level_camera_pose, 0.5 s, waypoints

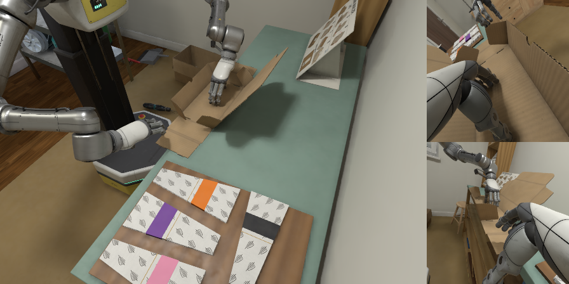R -233 673 603, 10 86 51, 84 -35 42, 98, tips 8 -12 132, 25 101 135, 7 102 135, -12 101 131. L 22 709 875, 0 100 -2, 40 2 92, 100, tips 9 7 134, 25 -108 135, 7 -109 134, -11 -109 131. Base. Camera 1525, 0 76 65, 100 0 0
R442668401510586551584465542098t500500500i500500500m500500500r500500500 L506677469500600498540502592100t500500500i500500500m500500500r500500500 B500500500

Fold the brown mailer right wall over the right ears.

R433679401541582540573444540082t502514502i500498500m500497500r500498500 L506680469500600500540500592097t500497500i500501500m499501501
